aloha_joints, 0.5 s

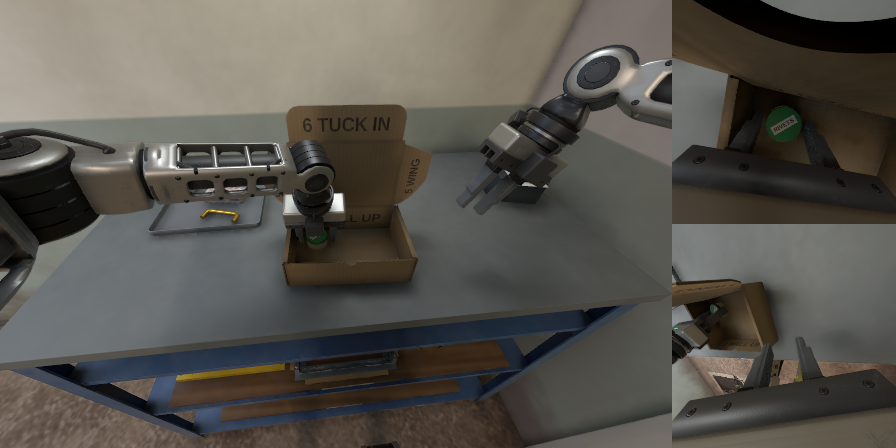R joints 112 68 -108 97 120 -79 30, 440 -282 145, 2 42 -91, -5 -90 -42, 32. L joints 89 12 -99 85 74 -76 74, 503 -4 27, 28 -1 -96, -5 -100 -1, 56. Torso joints 367. Base. Camera 123 -8 406, 74 -7 -67, -10 -100 0
[1.558, 0.207, -1.729, 1.487, 1.297, -1.329, 1.289, 0.51, 1.955, 1.182, -1.884, 1.700, 2.095, -1.372, 0.518, 0.29, 0.367, 0.000, 0.000, 0.000]

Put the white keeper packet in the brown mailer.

[1.638, 0.228, -1.694, 1.534, 1.368, -1.388, 1.291, 0.51, 1.957, 1.181, -1.889, 1.701, 2.096, -1.369, 0.517, 0.29, 0.367, 0.000, 0.000, 0.000]
